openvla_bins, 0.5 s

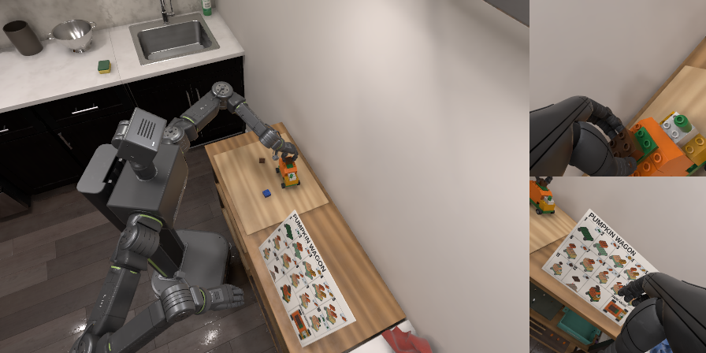R -125 363 855, -2 55 84, 94 -26 20, 81, tips 13 -10 103, 18 89 104, 3 90 105, -11 90 102, -24 88 86. L 118 -81 1378, 1 54 84, -97 22 -13, 26, tips 13 -19 104, 20 -58 105, 5 -57 105, -9 -35 47, -18 -35 43. Base. Camera 2068, 2 -55 -83

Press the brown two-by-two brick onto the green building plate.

128 128 128 128 128 128 255 128 128 128 128 128 128 128 128 128 128 128 128 128 128 128 128 130 130 128 128 128 33 130 116 121 127 134 126 127 134 124 128 127 128 128 128 128 128 128 128
